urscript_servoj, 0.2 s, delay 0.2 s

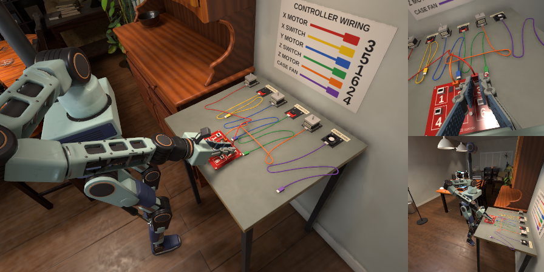R joints 111 80 52 129 -4 -8 -95, 424 -234 870, 79 15 -60, 17 -99 -3, 14. Torso joints 430. Base. Camera 227 -716 1507, 16 66 -73, 92 -36 -12
servoj([1.9288, 1.3939, 0.9158, 2.2537, -0.0749, -0.1391, -1.6631])
rq_move(230)
set_torso([0.430])
set_base([0.000, 0.000, 0.0000])

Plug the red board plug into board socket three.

servoj([1.9244, 1.4060, 0.9076, 2.2438, -0.0817, -0.1415, -1.6661])
rq_move(255)
set_base([0.000, 0.000, 0.0001])
